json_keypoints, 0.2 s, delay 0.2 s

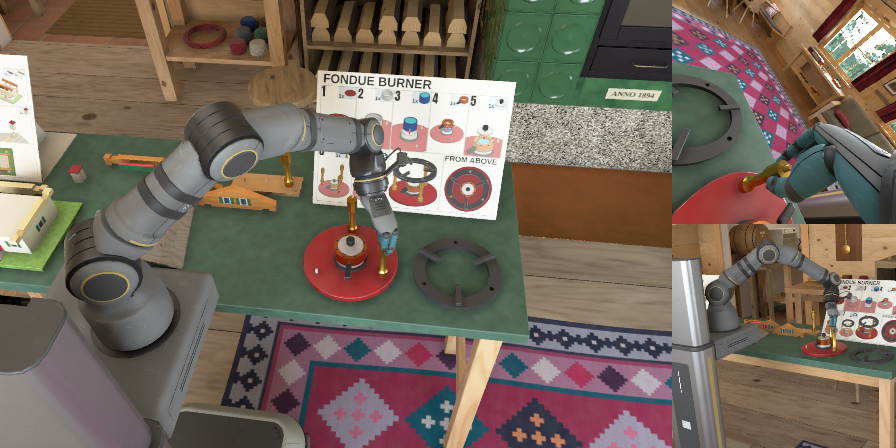R 294 -394 110, 1 0 -100, -92 -40 0, 9, tips 11 24 104, 13 53 105, 5 37 53. Base. Camera -402 -422 936, 66 12 -74, 14 -99 -3
{"arm": {"points": [293.3, -393.7, 229.9, 307.1, -387.9, 110.0, 280.7, -399.5, 109.8], "thumb": [11.4, 23.6, 104.0], "index": [13.1, 52.9, 105.1], "middle": [5.4, 37.5, 53.3]}, "base": [0.0, 0.0, 0.000]}

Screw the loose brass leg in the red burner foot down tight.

{"arm": {"points": [295.4, -392.0, 229.3, 304.8, -397.0, 109.4, 287.0, -388.0, 109.3], "thumb": [14.3, 32.4, 102.0], "index": [13.7, 45.7, 102.2], "middle": [5.4, 37.5, 53.2]}}
